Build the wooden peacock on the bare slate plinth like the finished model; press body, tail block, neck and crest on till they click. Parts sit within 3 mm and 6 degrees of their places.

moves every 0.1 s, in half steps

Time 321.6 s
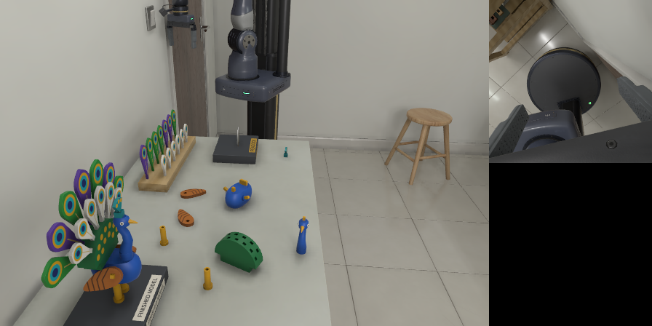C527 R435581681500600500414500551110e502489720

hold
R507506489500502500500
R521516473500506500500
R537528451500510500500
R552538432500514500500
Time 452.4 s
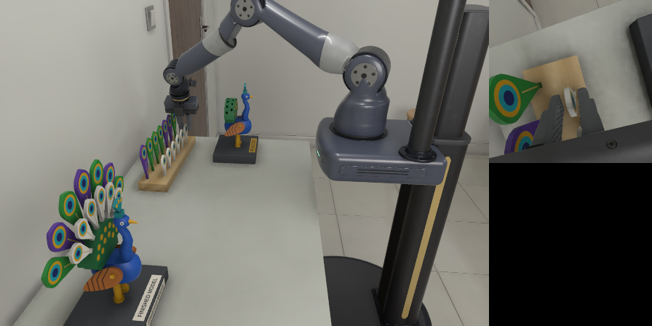C527 R445636583504596527599500487020e505526542

R502498499500500500487
hold
hold
hold
R502498499501500502497
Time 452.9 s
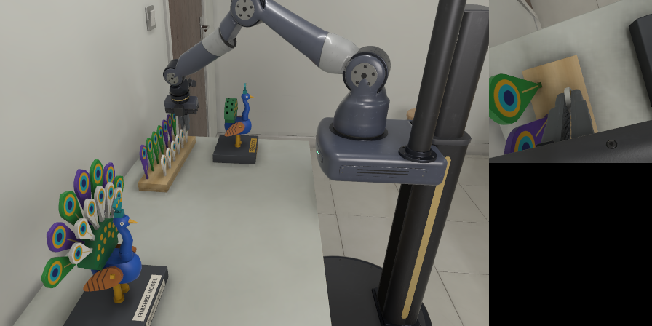C527 R445636583504596527599500487005e505526542

hold
R502494499
R502472499500500500508
R502444501
R511418507
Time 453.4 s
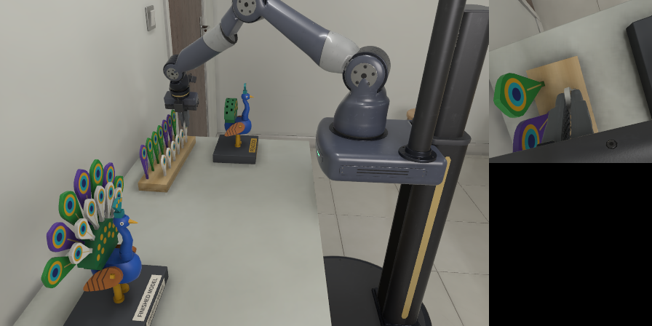C527 R445630583503596527599501487005e506522541

R524406516
R547408530
R567414542498500499500
R582430550482500501500
R589446550463500503500
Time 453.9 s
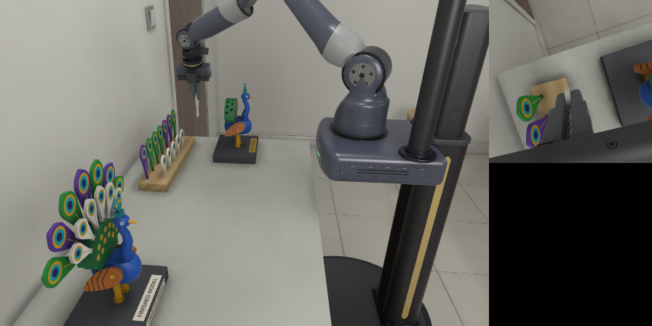C527 R459607592502598522599500487005e520505544

R584464541449500503500
R574470532441498505500
R569474527438498508500
R568478525436498509500
R572482524438498508500
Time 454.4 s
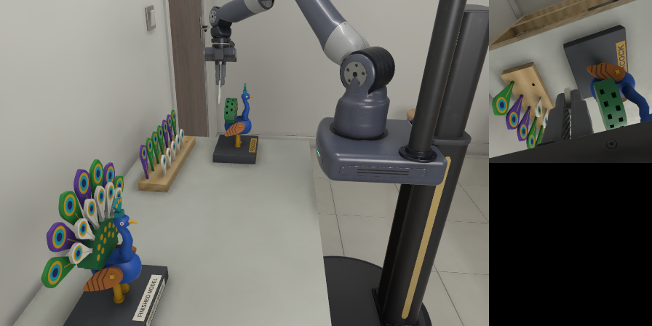C527 R479599601497595468599500489005e533508563

R572484522444498507500
R561494509456498505500
R544506493470498503500
R524506489484500501500
hold
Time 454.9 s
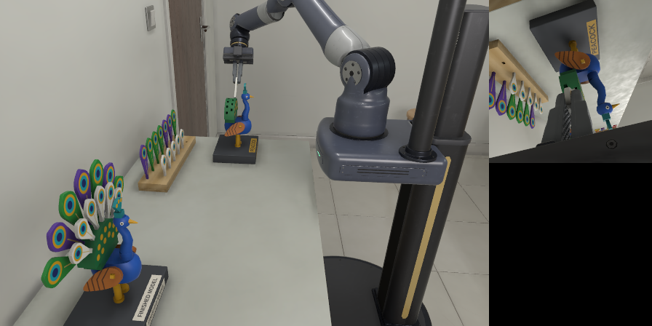C527 R492598603494578437600500490005e539518576

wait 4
R501500498
hold
hold
hold
R501502491
R502504485
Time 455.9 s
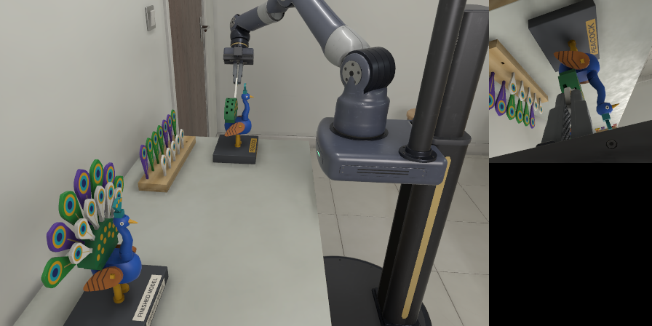C527 R493599603494578437599500490005e539517575

R500504485
R501504489
R501504491
R500504492
R500504492
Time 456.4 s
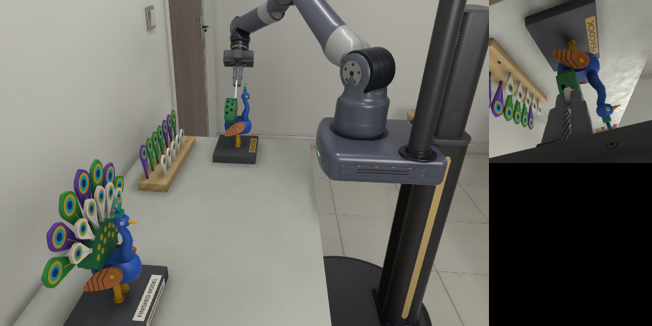C527 R492600600494578437599500490005e539516574

R501504489
R500506487
R499508484
R499510484
R499508484
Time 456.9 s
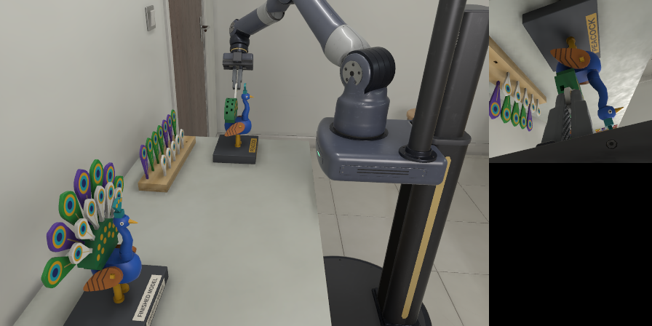C527 R492602597494578437599500490005e538515573

R500506487
R501504491
hold
hold
R501500498500500500515
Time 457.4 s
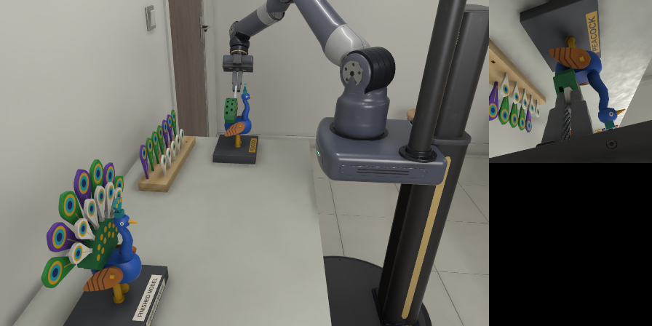C527 R492604595494578437599500490005e538514573

hold
hold
hold
R502494501
R504480513
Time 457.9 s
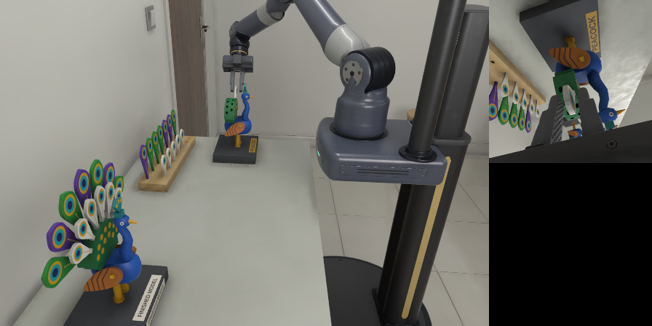C527 R492604595494578437599500490020e538514573

R504464526
R496458528502500499500
R486460521506500500500
R460476500512500498500
R436492476518500497500
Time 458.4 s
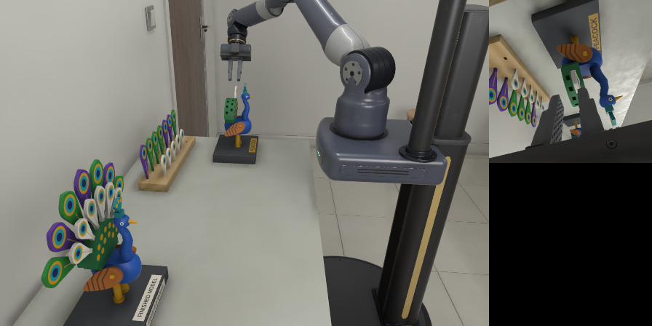C527 R488595600494580441599500490020e537514572

R415512455526500496500
R405524443532502496500
R405530441536502495500
R407538442539502497500
R412546443539502497500
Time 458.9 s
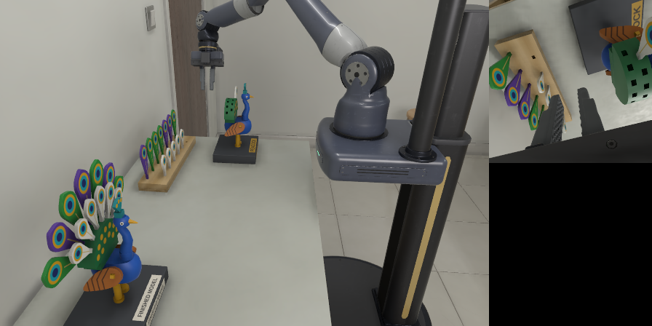C527 R464602586497594467599499488020e525510557

R414554445537502497500
R425566454535502498500
R438574462530502497500
R459574475523502499500
R479566487516500499500
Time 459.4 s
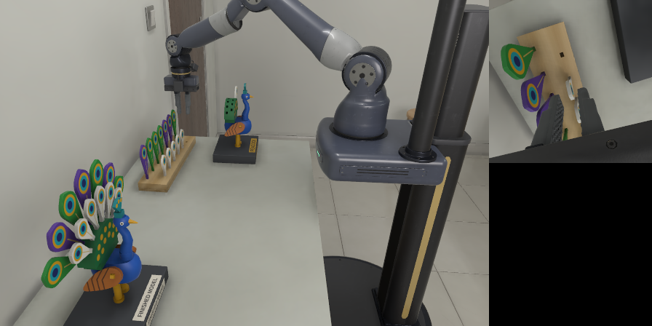C527 R445620574500600496599499486020e511518545

R494536495
R499512498502500501500
hold
hold
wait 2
R502498501
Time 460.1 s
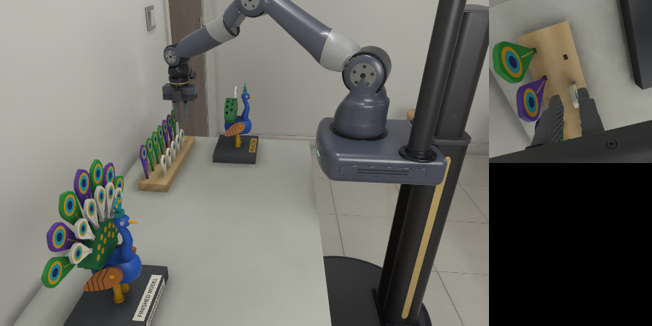C527 R444625574500600500599500486020e509520544

hold
R502498501
hold
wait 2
R499510484
R499524469
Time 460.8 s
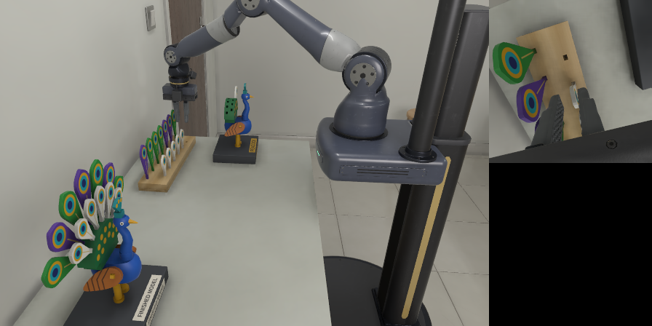C527 R444626573500600500599500486020e509521544

R498536471
R500538485
R500534494
R501528498
R502514499
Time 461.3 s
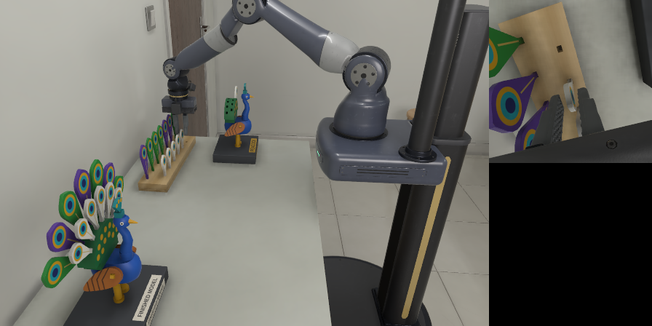C527 R443635569500600500599500486020e506525543

hold
R502498499
hold
R502500499500502500486
R502498499
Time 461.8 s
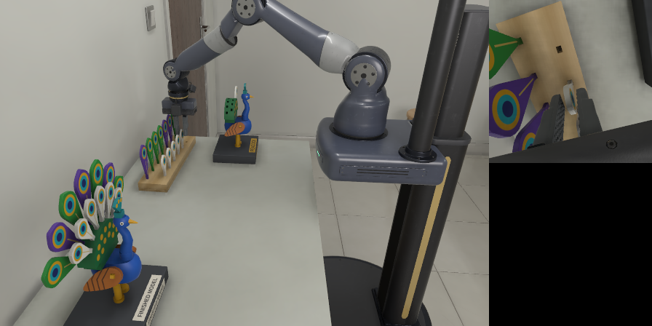C527 R443636569500600500599500486013e505526543

R502498499500500500500
hold
R502494499
R502476499
R502452501
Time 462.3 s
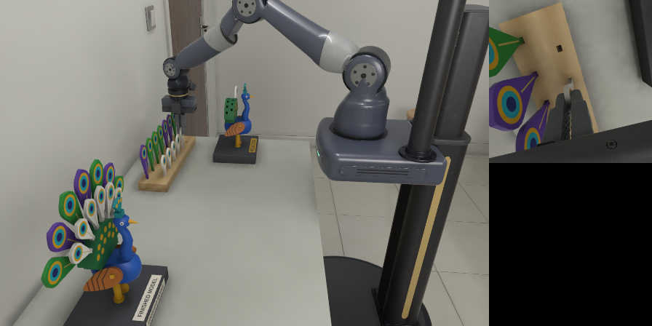C527 R443633569500600500599500486005e506524542

R512426505494500502500
R524410511488498502500
R540404521482498501500
R555404529477498501500
R567408536473498502500
